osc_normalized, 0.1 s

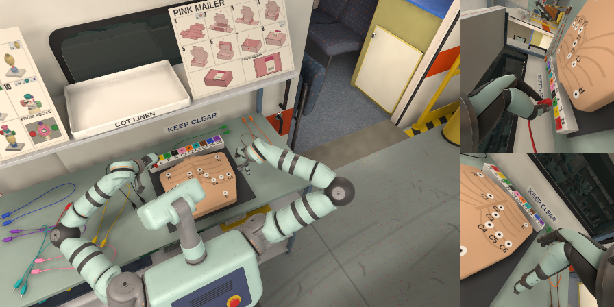R 441 -317 132, 0 0 -100, 100 0 0, 81, tips 13 -10 103, 18 89 104, 3 90 105. L 593 7 150, 49 -10 -87, -28 92 -26, 1, tips 17 -30 104, 14 -49 106, 5 -38 53. Base. Camera -223 49 1096, 58 -27 -76, -44 -90 -2

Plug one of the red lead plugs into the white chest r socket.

[0.000, 0.000, 0.000, 0.000, 0.000, 0.000, -1.00, 0.000, 0.000, 0.000, 0.000, 0.000, 0.000, 0.000, 0.000, 0.000, -0.003, -0.071, -0.019, 0.109, -0.072, -0.115, 1.00, -0.010, -0.002, -0.006, 0.000, 0.000, 0.000, 0.000, 0.000, 0.000, 0.000, 0.000, 0.000]
